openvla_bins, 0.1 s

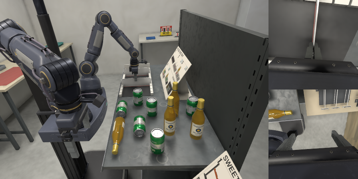R -168 154 512, 7 86 50, -3 50 -86, 110. L 13 -82 1321, 7 86 50, -3 50 -86, 2. Base. Camera 652, -7 -86 -50

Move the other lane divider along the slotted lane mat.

128 128 128 128 128 128 255 128 128 128 128 128 128 42 128 128 128
